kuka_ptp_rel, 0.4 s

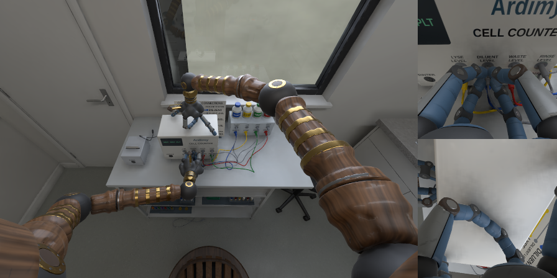R joints 1 85 -106 54 97 -73 84, 795 97 1054, -1 2 -100, 85 -52 -2, 0, tips 0 -8 155, 144 0 159, 0 7 155, -148 0 155. L joints 53 46 -128 106 -35 -72 -127, 674 95 926, 93 0 -38, 27 -71 65, 7, tips 0 13 178, 12 0 178, 0 -13 179, -15 1 178. Torso joints 516. Base. Head 0 50. Camera 110 2 1756, 64 0 -77, 0 -100 0

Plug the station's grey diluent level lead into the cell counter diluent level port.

R: PTP_REL {A1 -0.04, A2 -0.01, A3 0.02, A4 -0.12, A5 0.02, A6 -0.03, A7 -0.07}
R: GRIP(3.8)
R: SET_thumb({thumb_x 0.0, thumb_y -9.6, thumb_z 7.2})
R: SET_index({index_x 1.7, index_y 0.1, index_z -1.7})
R: SET_middle({middle_x 0.0, middle_y 13.9, middle_z 11.8})
L: PTP_REL {A1 -0.25, A2 0.09, A3 0.41, A4 -0.30, A5 0.26, A6 0.28, A7 -0.04}
L: GRIP(0.0)
L: SET_thumb({thumb_x 0.0, thumb_y -12.7, thumb_z -10.0})
L: SET_index({index_x -17.6, index_y -0.3, index_z -15.3})
L: SET_middle({middle_x -0.1, middle_y 18.1, middle_z -16.1})
L: SET_ring({ring_x 18.3, ring_y -0.1, ring_z -15.2})
